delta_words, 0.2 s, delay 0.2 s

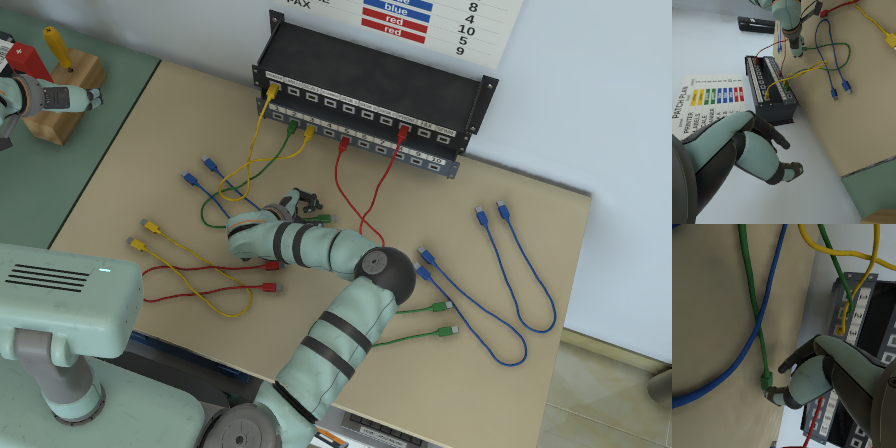R 3 1196 577, 74 67 3, -4 -1 100, 14, tips 13 21 104, 12 58 106, 6 36 62. L -403 975 692, 0 74 67, -100 0 1, 13, tips 13 -21 104, 13 -58 105, 6 -36 62. Base. Camera 1219, 3 91 42, 100 -3 0

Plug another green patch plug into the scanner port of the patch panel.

R right 3 down 13 close 10t500507500i501491500m500500499 L right 0 close 1t500500500i500500500m500500500
